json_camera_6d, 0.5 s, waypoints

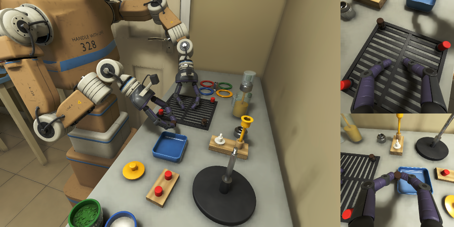R 5 26 551, 76 64 15, -29 54 -79, 9, tips 0 -13 145, 0 13 146. L 72 -30 718, 4 100 -6, -100 4 -7, 25, tips 0 21 146, 0 -21 147. Camera 398, 0 -83 -56
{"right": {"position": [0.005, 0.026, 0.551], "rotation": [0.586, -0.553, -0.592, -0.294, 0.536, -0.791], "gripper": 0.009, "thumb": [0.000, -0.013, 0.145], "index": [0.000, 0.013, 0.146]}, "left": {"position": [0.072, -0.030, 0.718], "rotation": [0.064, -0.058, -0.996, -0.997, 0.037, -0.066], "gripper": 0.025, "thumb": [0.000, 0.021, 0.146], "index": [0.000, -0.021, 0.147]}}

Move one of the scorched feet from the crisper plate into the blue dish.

{"right": {"position": [0.017, 0.081, 0.517], "rotation": [0.568, -0.532, -0.628, -0.363, 0.523, -0.771], "gripper": 0.000, "thumb": [0.000, 0.028, 0.114], "index": [0.000, -0.041, 0.095]}, "left": {"position": [0.072, -0.027, 0.721], "rotation": [0.064, -0.052, -0.997, -0.997, 0.039, -0.066], "gripper": 0.022, "thumb": [0.000, 0.019, 0.146], "index": [0.000, -0.019, 0.147]}}
